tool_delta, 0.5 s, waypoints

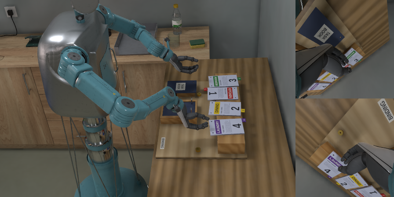R 140 1184 1448, 98 21 -4, -21 98 1, 18, tips 15 30 125, 21 63 125, 4 63 126. L 134 1110 1831, 99 0 -11, 0 -100 0, 17, tips 15 -31 124, 21 -63 125, 4 -63 125. Base. Camera 2138, -6 58 81, 99 10 0

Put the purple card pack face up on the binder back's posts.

R499535517498501499501t500500500i500501500m500500500 L500500500500500500501t499500500i500500500m500500500 B500500500
